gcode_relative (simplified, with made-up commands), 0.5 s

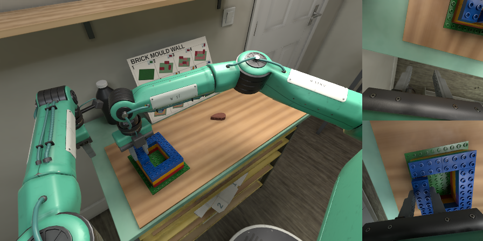R 646 151 94, -5 1 -100, -19 -98 0, 30. L 787 258 109, 0 0 -100, -98 18 0, 44. Camera 287 315 600, 50 -52 -70, -74 -67 -4

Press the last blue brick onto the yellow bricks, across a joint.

T1 G91 G1 X-0.3 Y-0.3 Z-5.0 A-0.3 B-2.8 C0.0 S20.3
